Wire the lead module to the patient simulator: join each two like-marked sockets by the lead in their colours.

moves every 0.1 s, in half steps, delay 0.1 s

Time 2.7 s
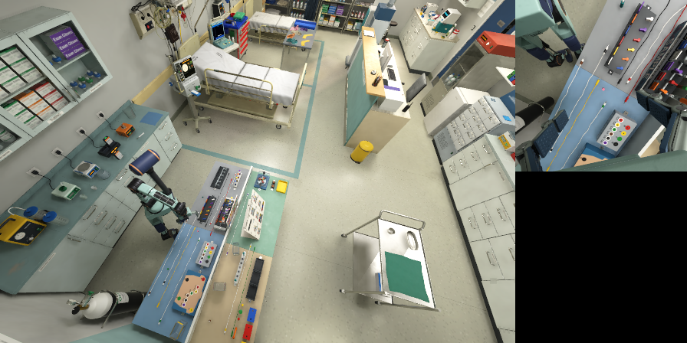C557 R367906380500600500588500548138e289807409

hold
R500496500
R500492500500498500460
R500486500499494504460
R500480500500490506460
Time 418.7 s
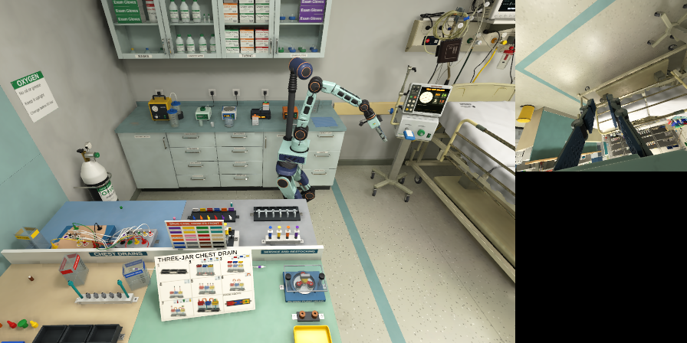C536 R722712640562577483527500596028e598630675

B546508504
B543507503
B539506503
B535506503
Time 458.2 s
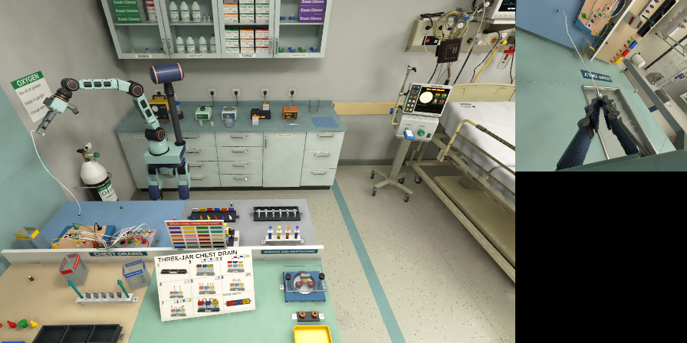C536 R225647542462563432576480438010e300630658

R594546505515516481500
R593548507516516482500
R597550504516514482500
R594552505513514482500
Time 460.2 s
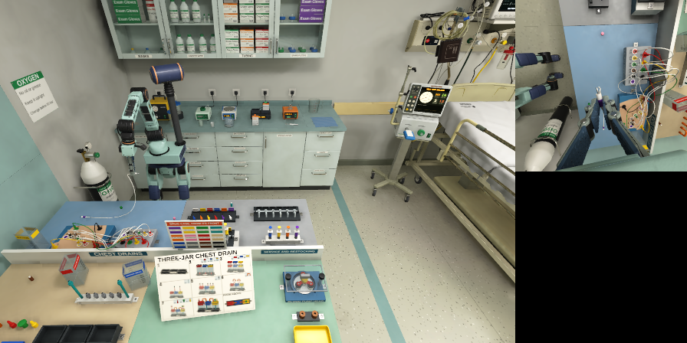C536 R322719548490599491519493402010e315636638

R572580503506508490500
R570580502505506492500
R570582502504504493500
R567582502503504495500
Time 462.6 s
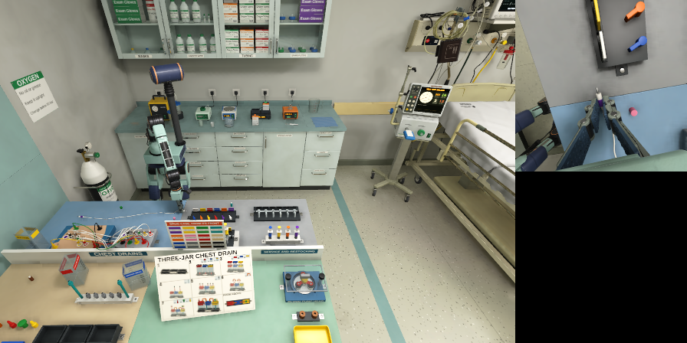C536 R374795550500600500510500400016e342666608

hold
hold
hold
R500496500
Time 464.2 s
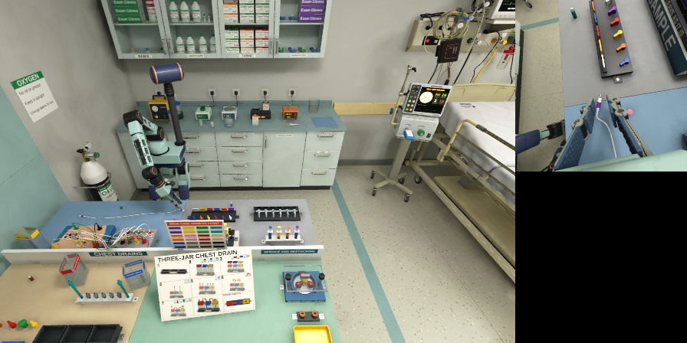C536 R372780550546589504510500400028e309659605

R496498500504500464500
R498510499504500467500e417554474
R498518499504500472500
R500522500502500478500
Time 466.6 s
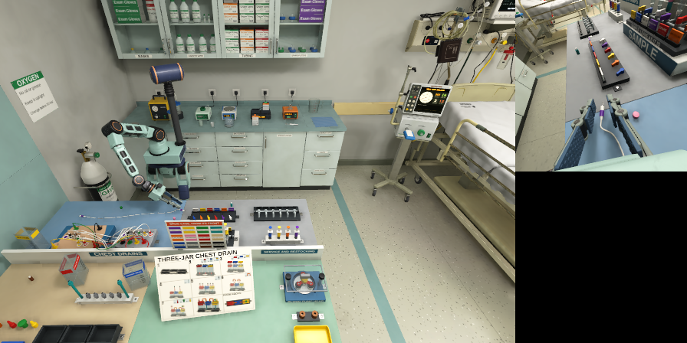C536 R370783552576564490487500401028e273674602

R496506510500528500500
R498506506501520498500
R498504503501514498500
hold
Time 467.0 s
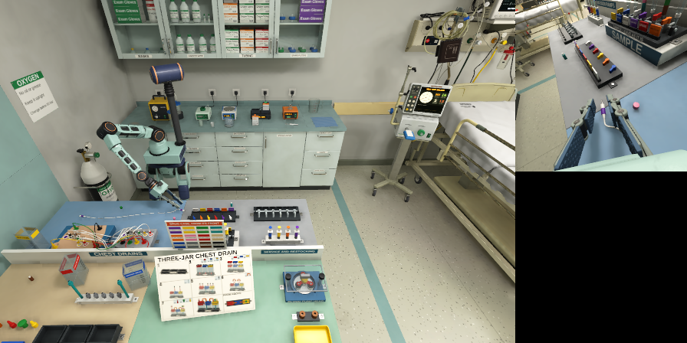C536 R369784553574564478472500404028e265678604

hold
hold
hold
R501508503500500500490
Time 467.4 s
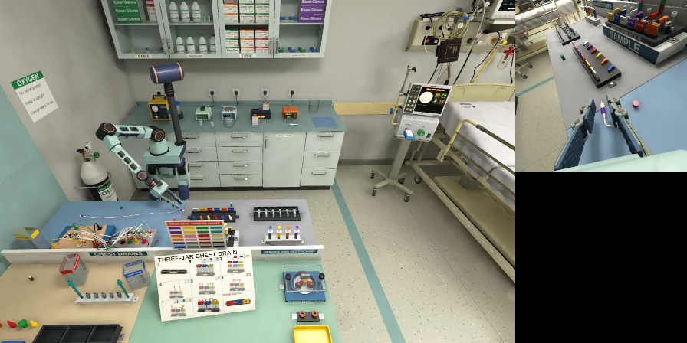C536 R369784553573564477470500405028e263680604

R502518504500502500500
R501530506500504500500
R501538506
R500538504500502500500
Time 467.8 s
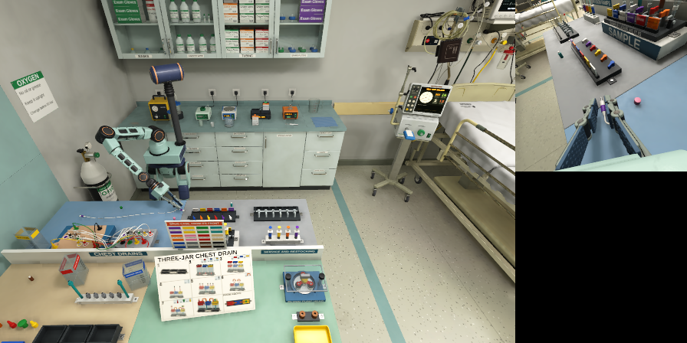C536 R369790554573564476469500405018e259688603

R499532502
R500522500
R500514500
R500508500
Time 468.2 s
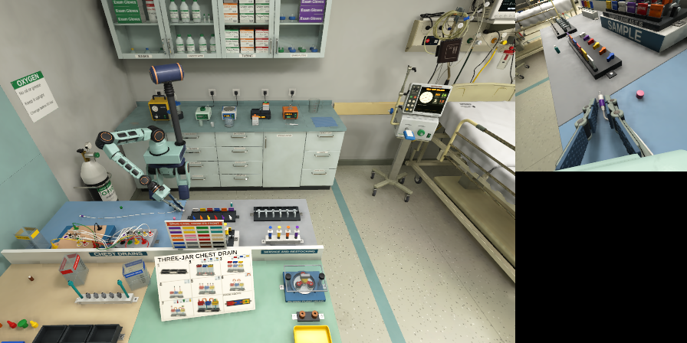C536 R369795555573564476468500405018e257694602

hold
R500508500501502503483
hold
hold
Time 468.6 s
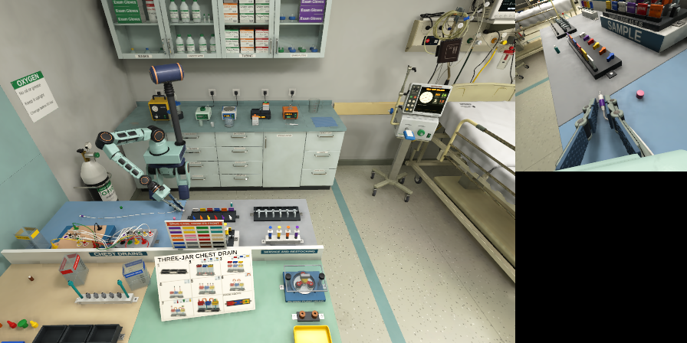C536 R369795555573564475468500405016e257694602

hold
hold
hold
hold
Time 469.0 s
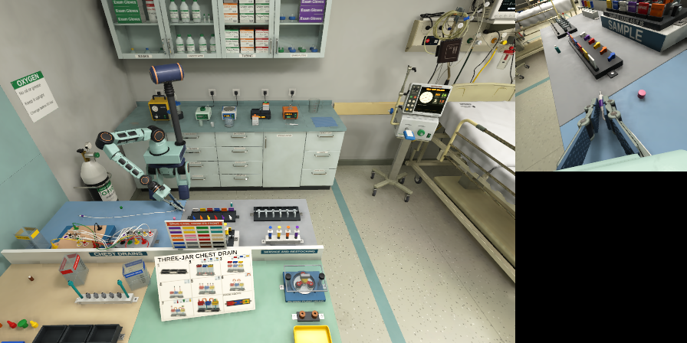C536 R370795555573564476468500405010e257695602

hold
R496502495
R496496495499500502500
R495484497498498503500
R494470501497496505500
R489458498495492508500
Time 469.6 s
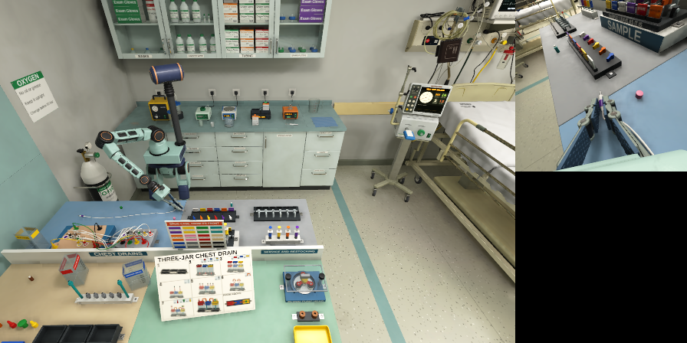C536 R369792554572565475469499405010e258688603

R485452490491486514500
R478452479489482517500
R472454470485480519500
R465456459483478523500
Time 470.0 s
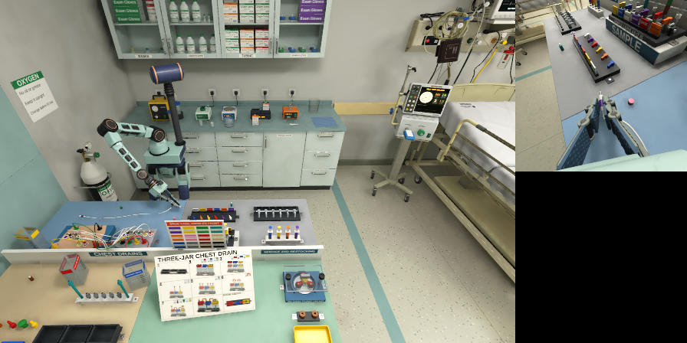C536 R365782551568570478480489403010e273667607

R462460452485476524500
R460464447485476524500
R457464444482478524500
R456464446482478524500
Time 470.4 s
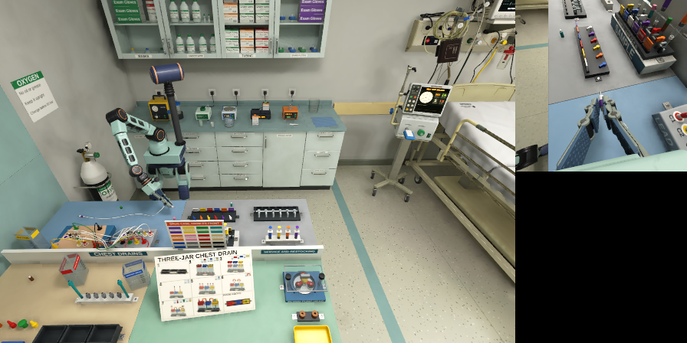C536 R356774541558579480501475403010e288656611

R458466447483478523500
R459468446483478523500
R457466444483478523500
R457464444483478523500
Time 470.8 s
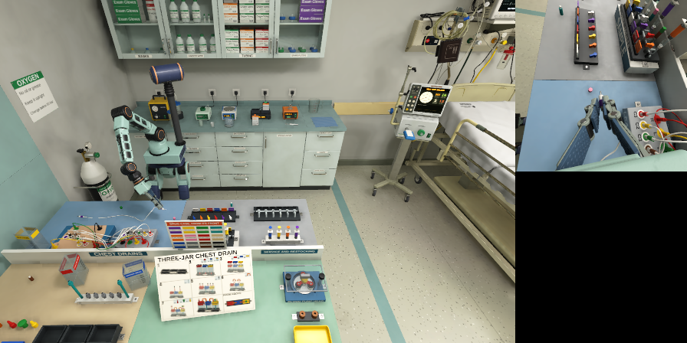C536 R347766529548585479523465409010e294653612

R458466447483478523500
R458466447482476524500
R459464446484476525500
R459466446485478524500
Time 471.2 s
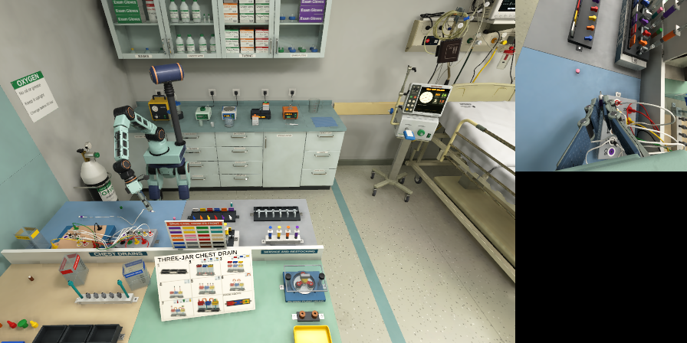C536 R338759518538589476542460419010e297654611

R457466444483478523500
R458466447482478522500
R456468446483478523500
R453474447483478523500
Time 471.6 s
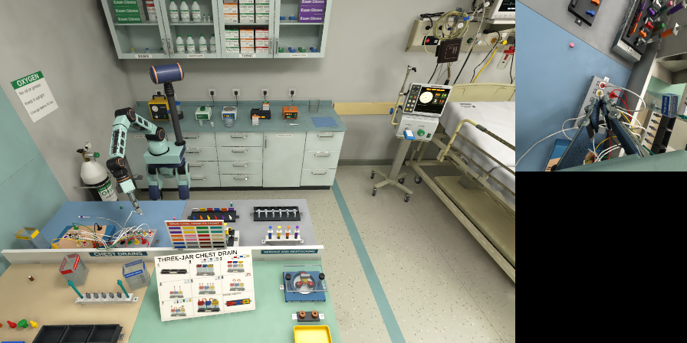C536 R329751506527592470562460433010e299656609

R452480448483478523500
R450486456483478523500e486512491
R450494463483478523500
R453506477482478522500
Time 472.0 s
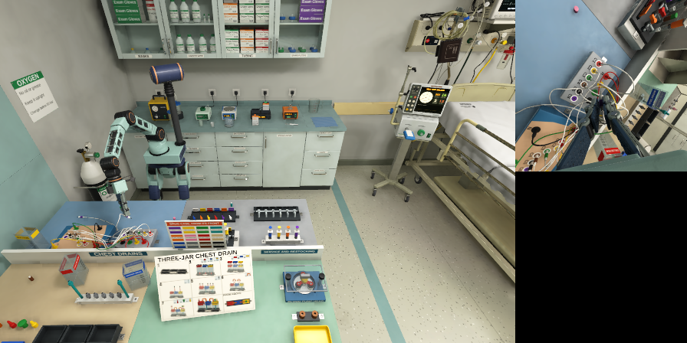C536 R319747495517591463579465450010e298659605

R458518495483476523500
R463530517482476524500
R468540532482478524500
R474548541483478523500
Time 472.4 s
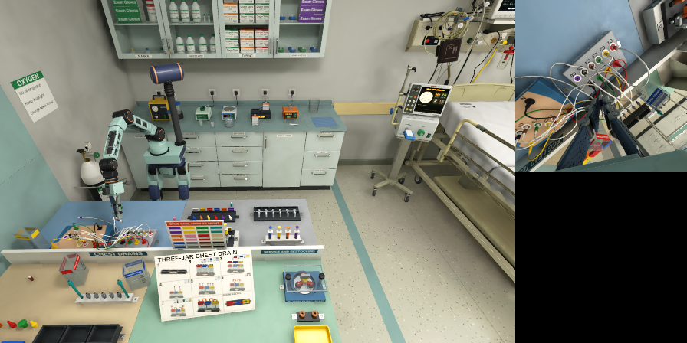C536 R308752495508587452593476472010e295655610

R479552537486478522500
R484554525486478522500
R490556512485480519500
R494558498488482519500
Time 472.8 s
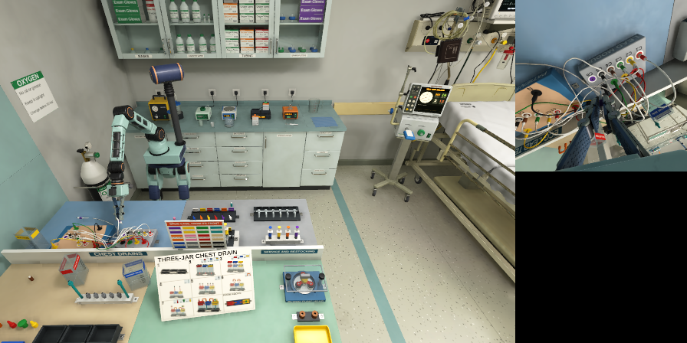C536 R304763501503582442599490490010e297653611

R498554489490486515500
R500546486494490510500
R499534487496494507500
R501522491
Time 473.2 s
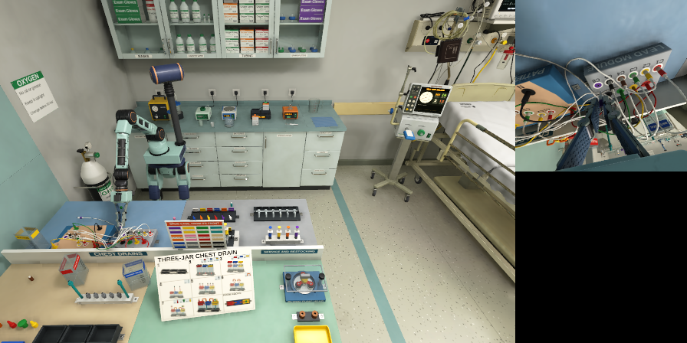C536 R303774499501578437600499501010e301659605

R500514496
hold
hold
R500500500
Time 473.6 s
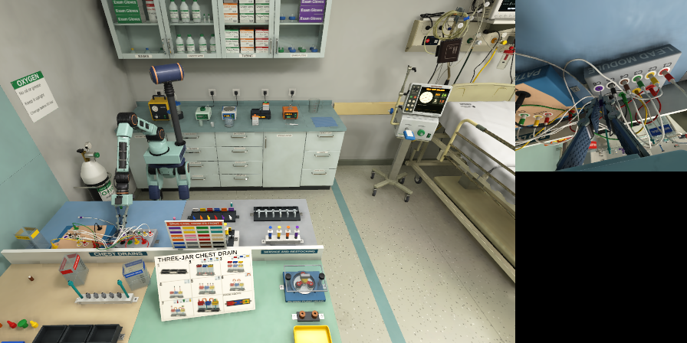C536 R303777498501578437600500501010e302660604

hold
R500502500499500502500
R500502500498500506500
R503502499499500509500
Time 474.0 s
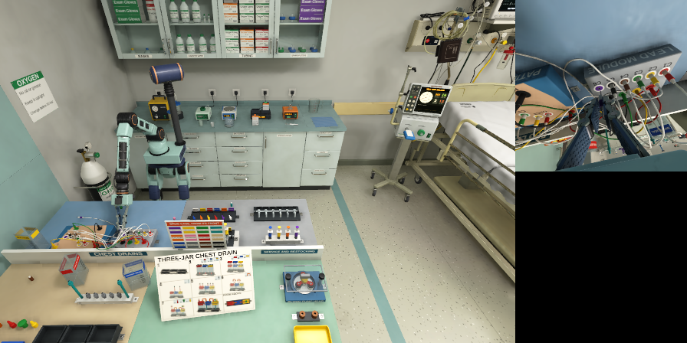C536 R303777498500577437600500501010e303660604

R503502499498500511500
R501502498496500510500
hold
R500500500
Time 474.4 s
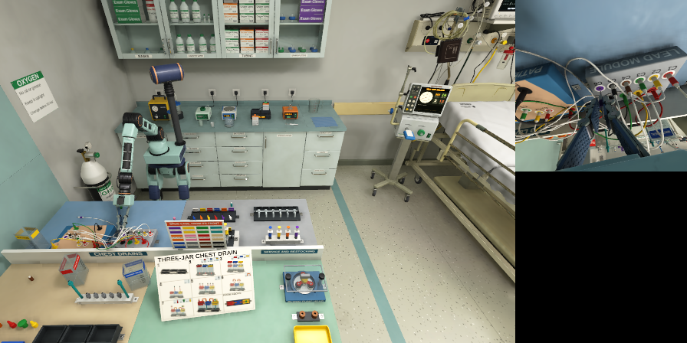C536 R304777498495576435600508502010e312660604

hold
hold
R500504500
R499508502
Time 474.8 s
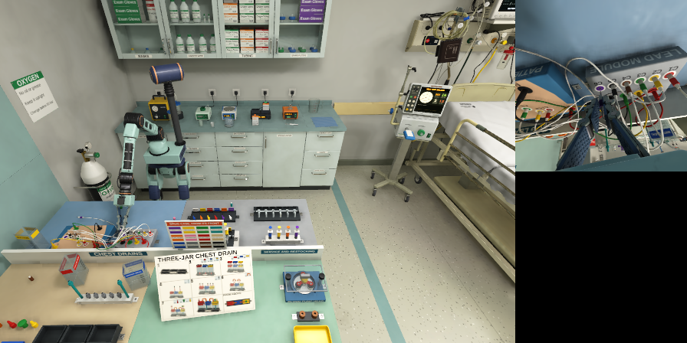C536 R304777498495576435600508501010e312660604

R499510502
R500512500
R501512498
R501510498
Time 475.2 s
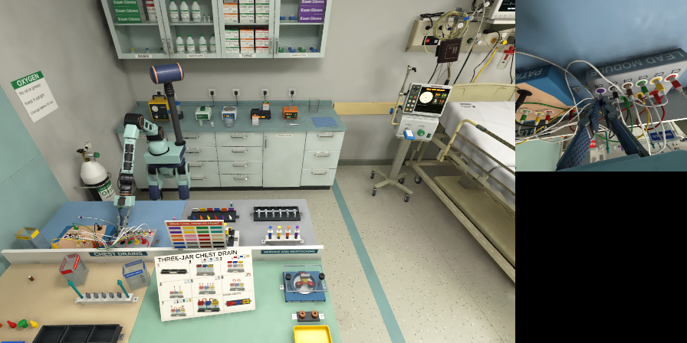C536 R303780498495576435600508501010e313662603

hold
hold
hold
R500512500
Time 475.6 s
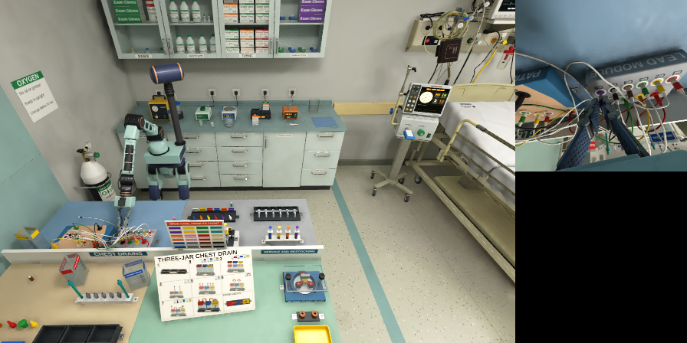C536 R303780498495576435600508501010e313662602

R500524500
R500540500502500501500
R499550502
R499546502
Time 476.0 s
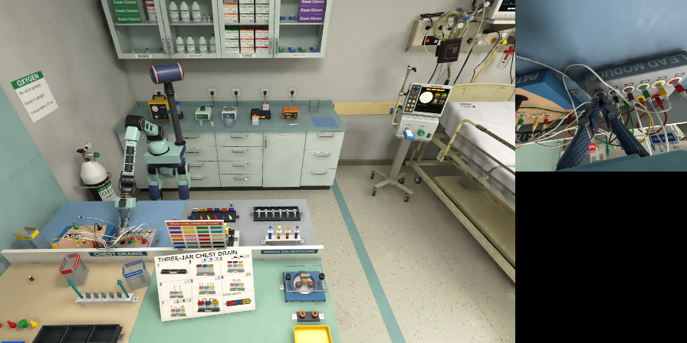C536 R304783498495574433600508501010e315665600

R499542502
R499526502
R499508502
R499500502
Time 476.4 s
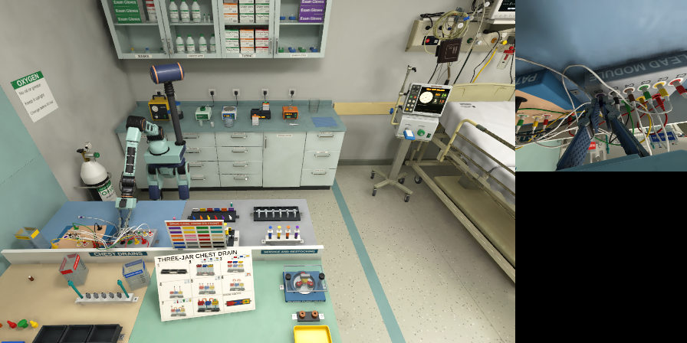C536 R304783498495574433600508501010e315664601

R499494502
R499492502
hold
hold
